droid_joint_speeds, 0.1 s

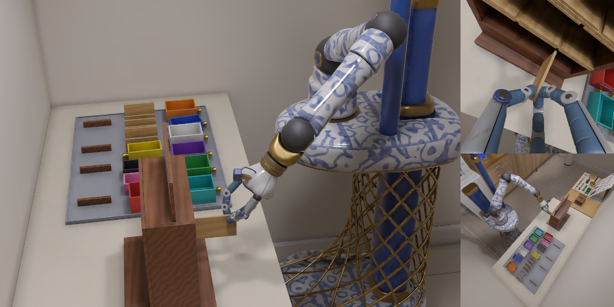R joints -104 55 -54 101 16 23 146, 409 445 922, 62 3 -78, 4 -100 -1, 0, tips 0 -10 146, 5 5 144, -5 5 144. Torso joints 558. Base. Camera 543 1784 1871, -9 -86 -50, -99 12 -3

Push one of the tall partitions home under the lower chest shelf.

[0.06, 0.00, 0.01, -0.04, 0.00, 0.01, -0.03, 0.90, 0.000, 0.000, 0.000, 0.000, 0.000, 0.000, 0.000, 0.000, 0.000, 0.000, 0.000, 0.000, 0.00]
